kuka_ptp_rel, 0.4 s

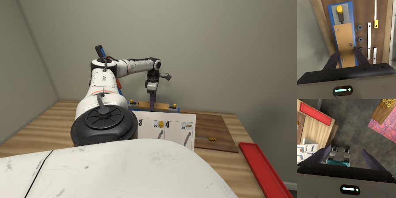R joints 127 15 -85 68 -60 115 -118, 435 -72 460, 0 0 -100, 0 -100 0, 128. L joints 87 100 -97 62 95 -81 121, 236 749 98, 0 0 -100, -35 -94 0, 59. Torso joints 395. Base. Head 80 32. Camera 86 88 566, 15 83 -53, 98 -18 0

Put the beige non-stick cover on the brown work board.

R: PTP_REL {A1 0.00, A2 0.07, A3 0.01, A4 0.08, A5 0.01, A6 -0.01, A7 0.02}
L: PTP_REL {A1 0.51, A2 0.54, A3 3.64, A4 0.59, A5 -2.08, A6 -3.59, A7 0.32}
L: GRIP(48.2)
